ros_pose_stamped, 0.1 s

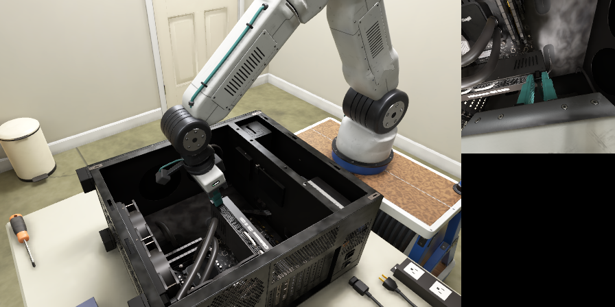R 742 -92 167, -26 1 -96, -6 -100 1, 17. Camera 1045 389 721, -47 -65 -60, -80 59 -1
pose: {position: {x: 0.7416, y: -0.0924, z: 0.1667}, orientation: {x: 0.991, y: -0.032, z: -0.132, w: 0.002}}
gripper: {position: 0.0168}

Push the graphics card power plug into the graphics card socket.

pose: {position: {x: 0.7510, y: -0.0931, z: 0.1865}, orientation: {x: 0.991, y: -0.032, z: -0.131, w: 0.001}}
gripper: {position: 0.0358}
